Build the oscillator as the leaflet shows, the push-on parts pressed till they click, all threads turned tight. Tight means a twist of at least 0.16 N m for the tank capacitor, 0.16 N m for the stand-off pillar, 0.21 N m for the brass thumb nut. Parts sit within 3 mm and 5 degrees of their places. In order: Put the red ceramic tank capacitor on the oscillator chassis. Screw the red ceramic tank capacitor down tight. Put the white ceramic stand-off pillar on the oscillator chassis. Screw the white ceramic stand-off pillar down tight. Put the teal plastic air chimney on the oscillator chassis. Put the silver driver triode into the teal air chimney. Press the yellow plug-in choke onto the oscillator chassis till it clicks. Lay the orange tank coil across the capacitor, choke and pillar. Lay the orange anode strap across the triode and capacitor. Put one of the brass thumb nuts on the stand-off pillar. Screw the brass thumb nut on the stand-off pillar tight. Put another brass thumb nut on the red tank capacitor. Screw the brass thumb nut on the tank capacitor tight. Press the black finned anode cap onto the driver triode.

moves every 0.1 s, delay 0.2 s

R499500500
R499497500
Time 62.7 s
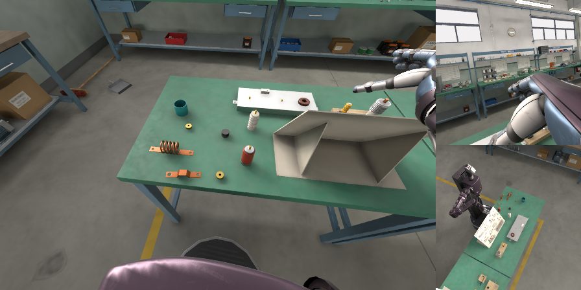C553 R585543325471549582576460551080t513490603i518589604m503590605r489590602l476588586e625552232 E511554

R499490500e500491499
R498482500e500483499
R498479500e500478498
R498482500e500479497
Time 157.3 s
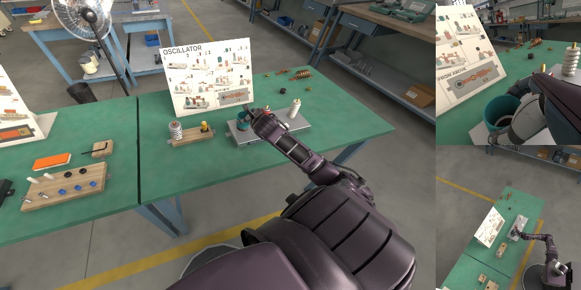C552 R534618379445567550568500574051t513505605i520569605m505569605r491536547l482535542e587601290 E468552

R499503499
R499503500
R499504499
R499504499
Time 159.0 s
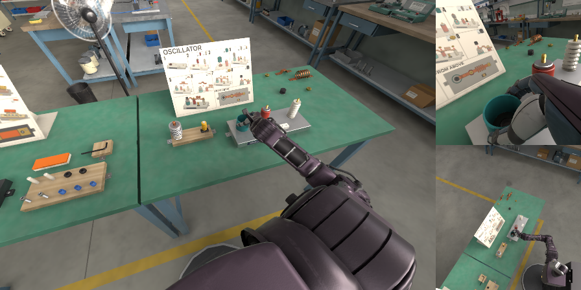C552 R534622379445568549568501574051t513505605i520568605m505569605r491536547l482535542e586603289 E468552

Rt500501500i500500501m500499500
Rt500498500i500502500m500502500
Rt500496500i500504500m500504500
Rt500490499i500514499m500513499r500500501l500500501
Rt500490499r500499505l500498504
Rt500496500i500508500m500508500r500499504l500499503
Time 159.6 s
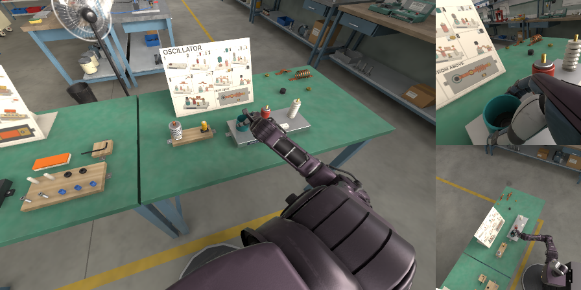C552 R534623379445568549568501574056t513502605i520571606m505572606r491536547l482535542e586603289 E468552

Rl501498505
R502496497r500498503
R506491493l501499503
R512484488r500499503
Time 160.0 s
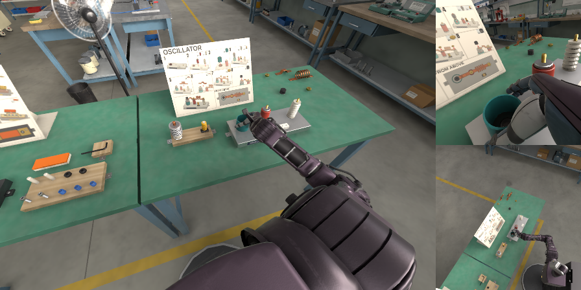C552 R534623379445568549568501574076t513495605i520584606m505583605r491535551l482534546e586603289 E468552

R517477483l500500501
R506473480501497500500e521482491
R484471480501491501500r500501501l500500501
R463474484501487501500
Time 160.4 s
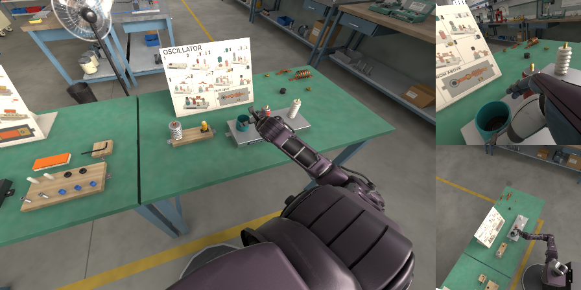C552 R539616375445568549568501574075t513495605i520583606m505583606r491533554l482533549e592599286 E468552

R451480490501486501500
R447487495501487501500
R445491497501487501500
R444496498501486501500e473507526
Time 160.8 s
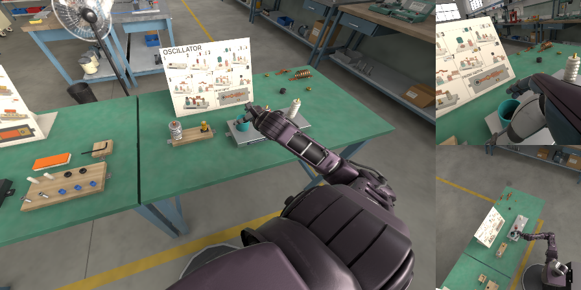C552 R527606368438566542556501583075t513495605i520583606m505583606r491534555l482533550e593595290 E468552

R443499499501486501500
R445503501500486501500
R447507502500487501500
R455510502501488501500
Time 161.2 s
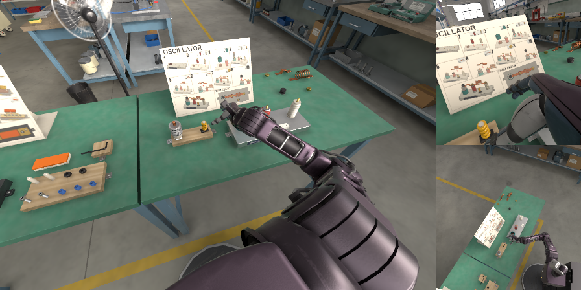C552 R505604367430565530540500592075t513495605i520583606m505583606r491534555l482533550e582598300 E468552

R465512501501491501500
R478510500500494501500
R489505500
hold
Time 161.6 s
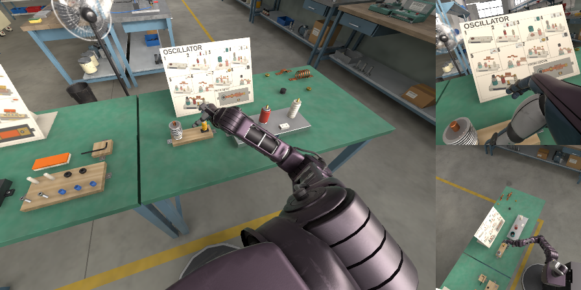C552 R486607367426564519524500597075t513495605i520583606m505583606r491534555l482533550e570603305 E468552

R499500499
hold
hold
hold
B500503500
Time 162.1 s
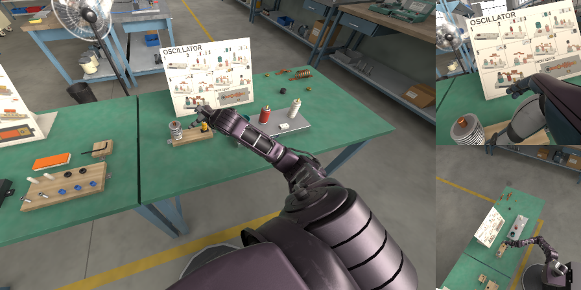C552 R484609367425564517522500598075t513495605i520583606m505583606r491534555l482533550e568604306 E468552

B499512501
B498519502
B498517502
hold
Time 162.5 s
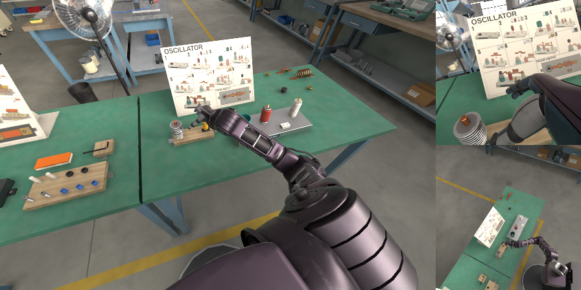C552 R483609367425564517522501598075t513495605i520583606m505583606r491534555l482533550e567604305 E468552

R503501501500500500500
R505501503
hold
hold
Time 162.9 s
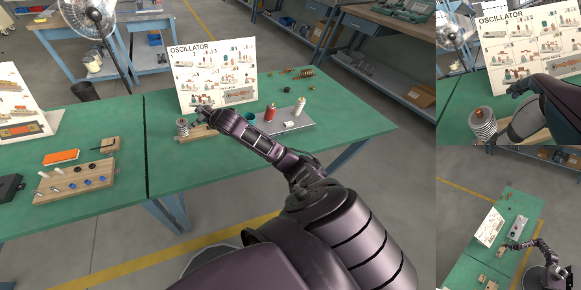C552 R484609367425564517522500598075t513495605i520583606m505583606r491534555l482533550e568604305 E468552

hold
hold
hold
hold
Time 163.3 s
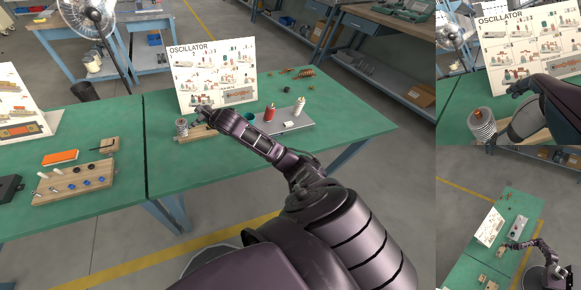C552 R484609367425564517522500598075t513495605i520583606m505583606r491534555l482533550e568604306 E468552

hold
R492504501t500503500i500498500m500497500
R485510503t500504500i500497500m500496500
R478515504m500496500
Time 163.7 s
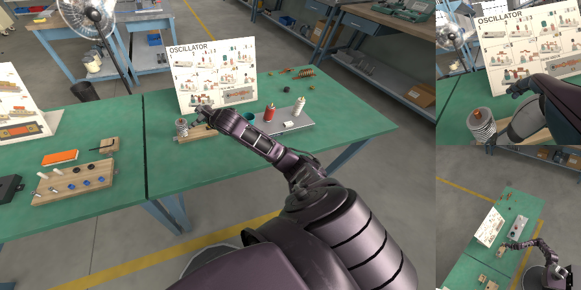C552 R484609367425564517522500598075t513496605i520583606m505583606r491534555l482533550e568604306 E468552

R476517504t499503500i500498500m500497500
R477517504i500497500
R481516503t500502500i500501500
R485513502t500509500i499498500m500496499r500500499l500500498
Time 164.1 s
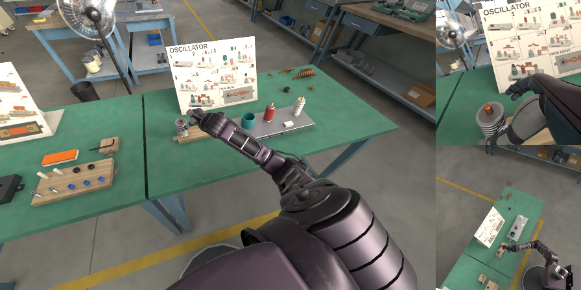C552 R475615369425564517522500598066t513500605i520580606m505579606r491534555l482533550e560608306 E468552

R489509502t500501500i500501500m500499500r501500500l501500500
R493504501t500509500i499495500m500495500r500500499l500500499
R497501499t500496499i500499499m500502500r500500501l500500501
hold
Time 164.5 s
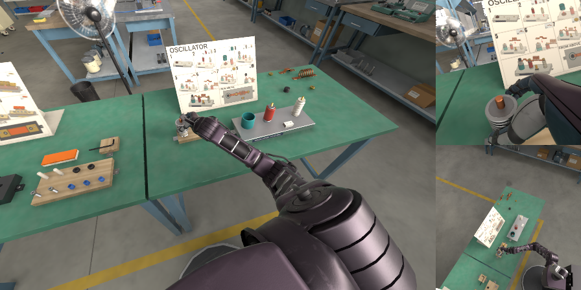C552 R469620371425564517522500598060t513505605i520579606m505576605r492534555l482533550e553610305 E468552

R500500499500500499500
Rt500497500
R500499499
hold
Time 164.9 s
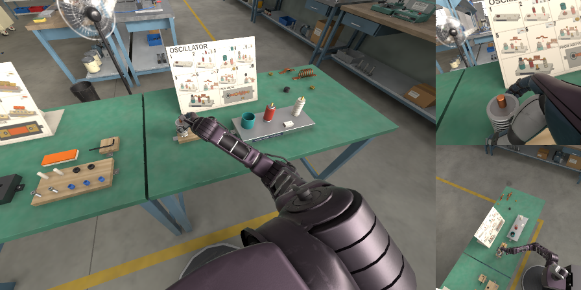C552 R469620371425564517522500598063t512502604i520577605m505578605r492534556l482533550e552610305 E468552

Rt500506500i500494500m500495500
R500499500500500501500
Ri500494500m500495500
Rt500505500i500494500m500495500
Rt500505500i500494500m500495500
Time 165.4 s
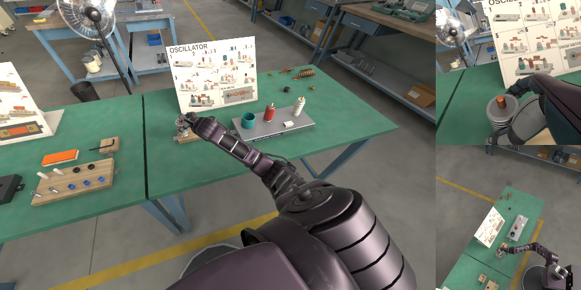C552 R469620371425564517522500598054t513506604i520572605m505573605r492534556l482533550e553610305 E468552

Rt500505500i500495500m500495500
Rt500505500i500500501m500495500
Rt500501500i500499500m500499500
Rt501510499i500494499m500496499r500500499l501500499
Rt501519497i499489498m500492498r500500497l501500498
Rt502525495i499487498m500488497
Rl501500498
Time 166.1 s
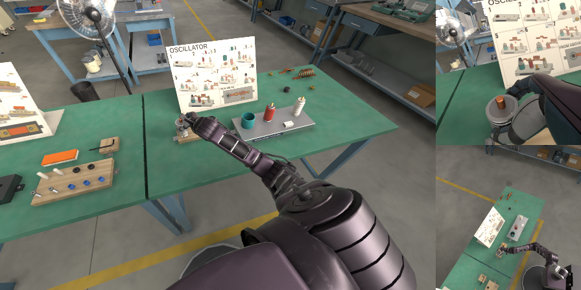C552 R469620371425564517522500598044t513511604i520567605m505568605r492534555l482533550e553610305 E468552

R499495499t502525495i499486498m500488497r500500498l501500498
R499487499r500500498
R501478503501501500500r500500498l500500498
R504470510501503500500e499488514
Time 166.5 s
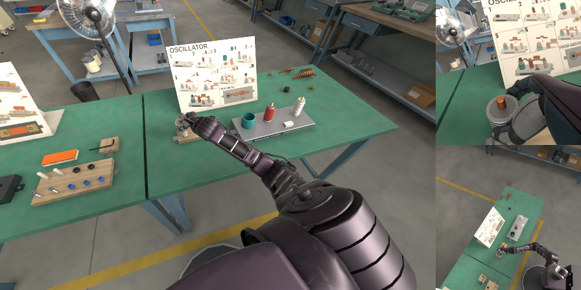C552 R469620371425564516522501598043t511511604i520566605m505567605r492534552l483533547e553610305 E468552

R511466517500505500500t504525494i498488498r500500498l500500498e501484517
R521464523500506500500e506482516
R531466524500507500500e513482513
R538471521500508500500t505525495i499487498r500501498l500501499e520484509
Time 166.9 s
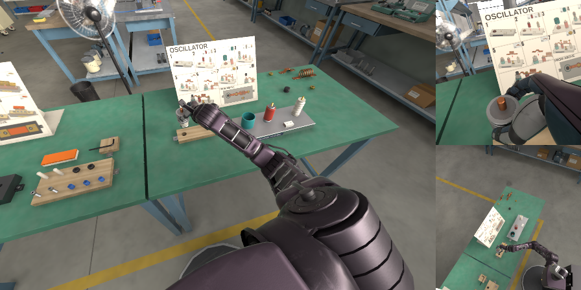C552 R472608376426564520527500596043t511511604i520566605m506567605r492533550l483533545e552606310 E468552

R543476517500508500500e525486504
R546478514501508500500e528486500
R548482511501508500500e531487497
R550486508500507500500
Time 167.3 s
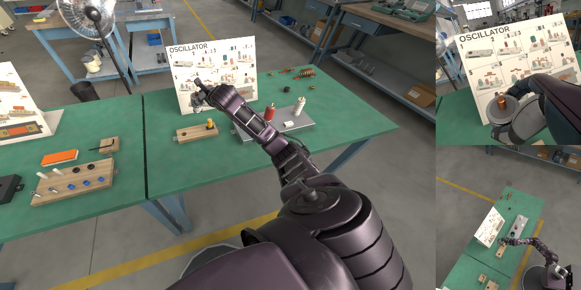C552 R489597385429564528537500593043t512511604i520566605m505567605r492534548l482534544e559599314 E468552

R552489506500507500500r499501499l500501499
R552491503500508500500
R552495499500508500500
R552498495500508500500
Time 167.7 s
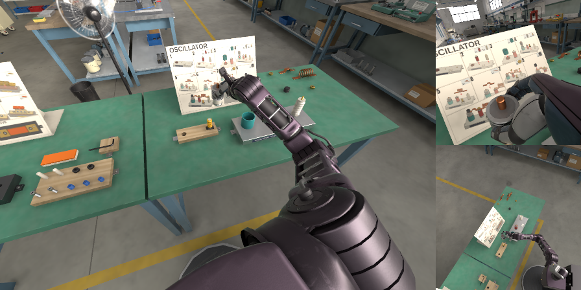C552 R509592390432564536547500589043t512511604i520566605m505567605r492535548l482534543e572594312 E468552

R549503490500508500500
R544509485500507499500e531495471
R535512482500506499500e524500471
R524512482500505499500e515506475
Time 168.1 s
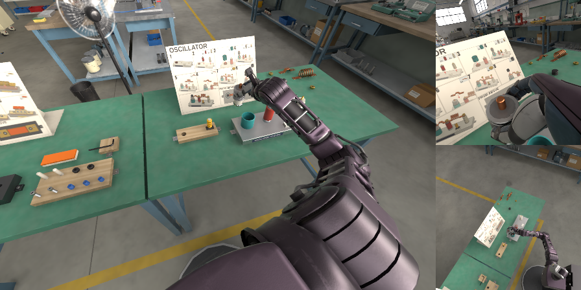C552 R530593388436564543556501583043t512511604i520566605m505567605r491535547l482535543e586590303 E468552

R514510486500504500500e507508482
Re503504491
R500501498
hold
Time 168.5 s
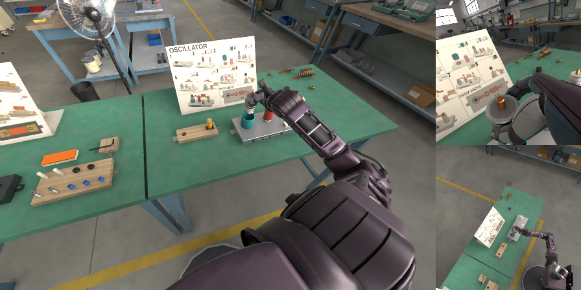C552 R540598382439564547561500579043t512511604i520566605m505567605r491535547l482535543e593592294 E468552

hold
R499506499500500499500
R499513499499500498500
R499518499
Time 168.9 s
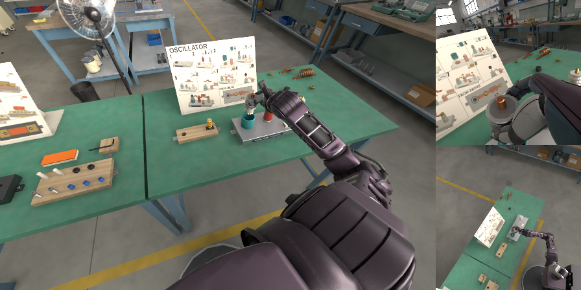C552 R540598382439564547561500579043t512511604i520566605m505567605r491535547l482535543e593592293 E468552

R499518499
R500517498
R500514498
R499507498
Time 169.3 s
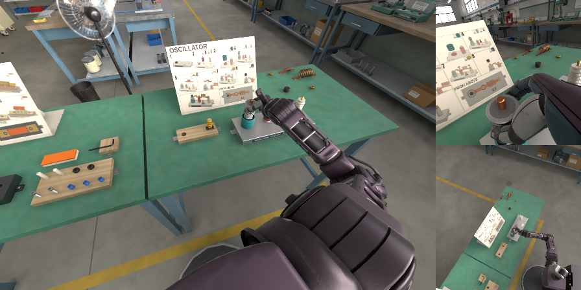C552 R540606382440565546561500579043t512511604i520566605m505567605r491535547l482535543e592595291 E468552

R499502499
hold
hold
hold
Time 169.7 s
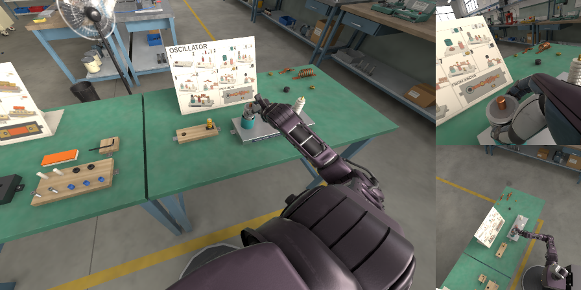C552 R540610382440565546561500579043t512511604i520566605m505567605r491535547l482535543e591597290 E468552

R500498499499500500500
R500497499497500499500
R500498499496500499500
R499501499
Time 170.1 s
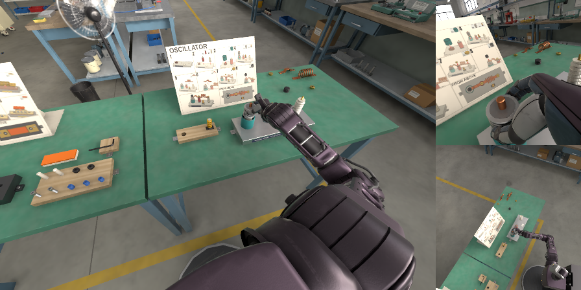C552 R540610382440566545561501579043t512511604i520566605m505567605r491535547l482535543e591597290 E468552

R499503499
R499503499e501499500
R499503499e501498500
R499503499
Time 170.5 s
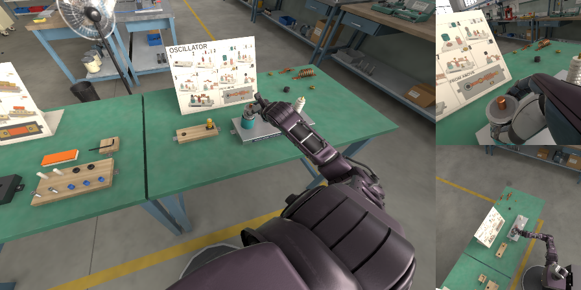C552 R540611382441568543561503579043t512511604i520566605m505567605r491535547l482535543e591596291 E468552

R499503499
R500503499
R500504499t505525494m499489498r500501500
R500503499
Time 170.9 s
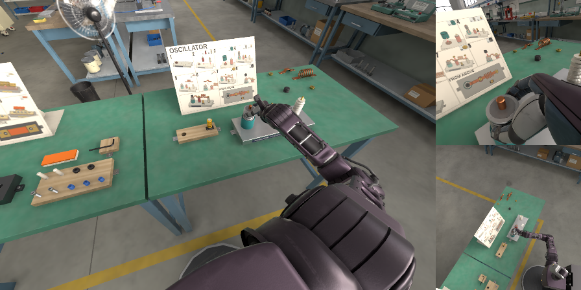C552 R540613382441568543561503579043t512511604i520566605m506567605r491535547l482535543e591597291 E468552

R499503498
R499503498
R499498499
hold
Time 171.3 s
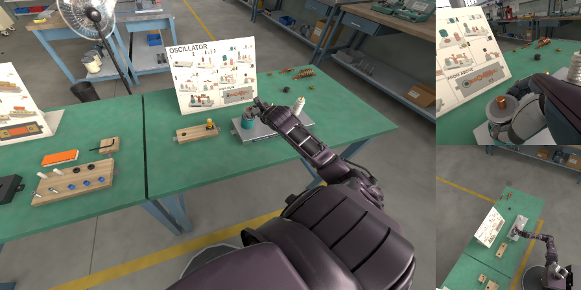C552 R540614382441568544561502579042t514512604i520566605m505567605r491536547l482535543e591598290 E468552

hold
hold
Rt502525495
hold
R499499499t503527493i498485497m500487497
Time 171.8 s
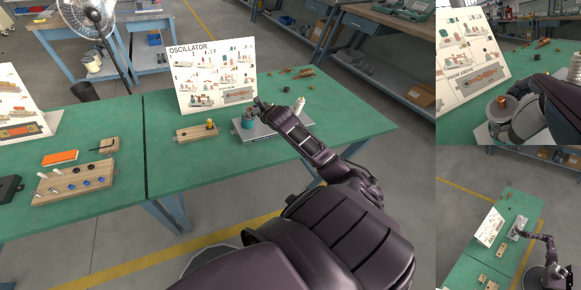C552 R540614382441568544561503579042t514512604i520567605m505567605r491536547l482535543e591597290 E468552

R499500499t504535489i498481496m500483496
R499501499t505536489
R499503499
R499504499t504536488m500483495
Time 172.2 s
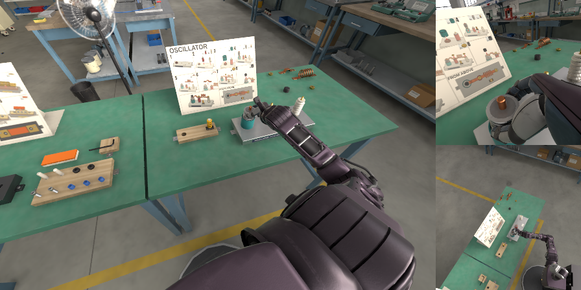C552 R540614382441568544561503579042t513512604i520566605m505567605r491536547l482535543e591597290 E468552

R499507499
R499509499
R499511500
R499513500
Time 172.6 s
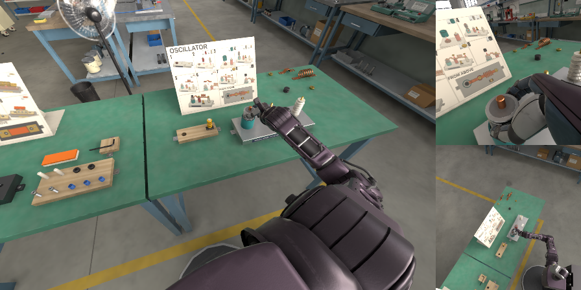C552 R540615383441567544561502579042t514512604i521566605m506567605r491536547l482535543e590598291 E468552

R499514500
R499515500
hold
hold
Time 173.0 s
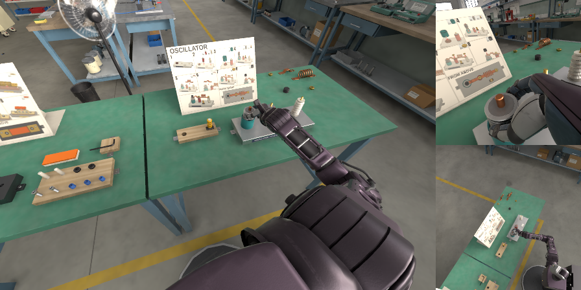C551 R540615383440566545561501579042t516512604i521566605m506567605r491536547l482535543e590599291 E468552

R498510501
R498505501
R498501501
R498497500
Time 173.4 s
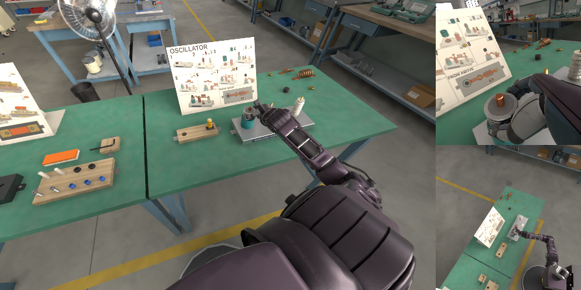C551 R540615383440567545561501579042t517512604i521567605m506567605r491536547l482535543e590599291 E468552

R499495500
R499494500
R499494500
hold
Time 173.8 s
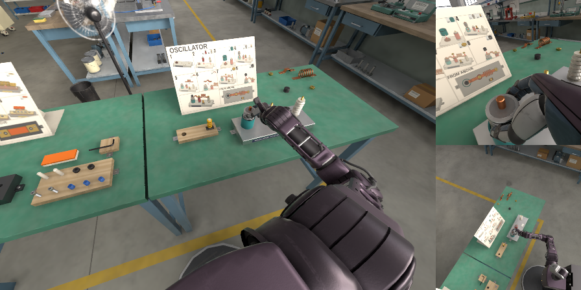C552 R540614382441568543561503579042t513512604i520566605m505567605r491536547l482535543e590598290 E468552

Rt505536488
R500495499
hold
R500496499t504523495i499489498m500489497
R500497499t501504500i500498500m500498500
R501495498t500498500i500502500m500502500
R506490494t500497500i500504500m500504500
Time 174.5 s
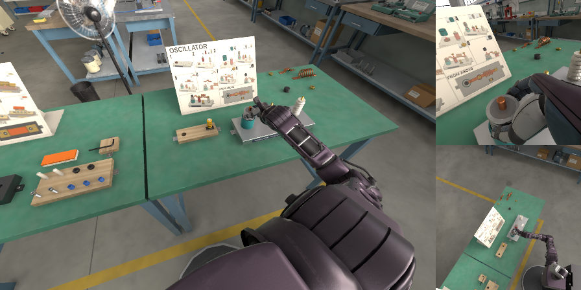C552 R540614382441568543561503579043t512511604i519566605m504567605r491536547l482535543e590598290 E468552

R512485489t501491499i500508500m500508500r500499501l500500501
R518480486499499499500t501486499i500514500m501512500r500499504l501498502e520482490
R516477491498496497500t500491500i500508500m501507500r500499503l500499504e520475496
R504478505497490494500t500497500m501503500r500499506l500499503e515466513
